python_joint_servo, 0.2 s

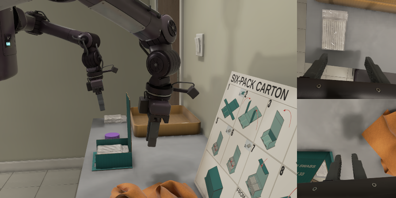R joints 104 39 -122 87 -65 24 -40, 510 -204 110, -13 17 -98, -4 -98 -17, 21. L joints 104 83 -121 116 -65 -11 -61, 405 375 85, 17 -1 -99, -2 -100 0, 76. Torso joints 745. Base. Camera 359 -986 373, 18 97 -19, 98 -19 -2
right.servo_j([1.807, 0.675, -2.127, 1.516, -1.126, 0.414, -0.694])
right.gripper.move(0.021)
left.servo_j([1.808, 1.456, -2.108, 2.030, -1.138, -0.192, -1.065])
left.gripper.move(0.076)
torso.move(0.745)
base.move(0.000, 0.000, 0.000)

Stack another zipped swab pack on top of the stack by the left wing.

left.servo_j([1.804, 1.499, -2.092, 1.959, -1.134, -0.160, -1.171])
